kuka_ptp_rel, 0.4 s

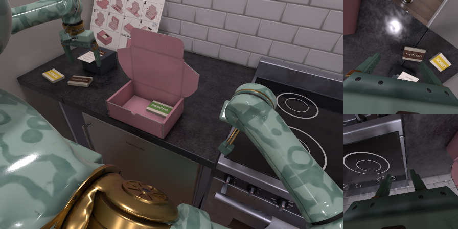R joints 48 73 -29 135 88 -100 83, 475 -326 133, 64 0 -77, -1 100 0, 50. L joints 98 49 -79 88 131 -122 95, 546 304 119, 3 -1 -100, -25 97 -1, 104. Torso joints 304. Base. Camera 14 -317 548, 67 30 -68, 43 -90 3

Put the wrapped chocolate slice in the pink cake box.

L: PTP_REL {A1 -0.63, A2 2.78, A3 0.07, A4 -5.52, A5 0.58, A6 -1.27, A7 -4.75}
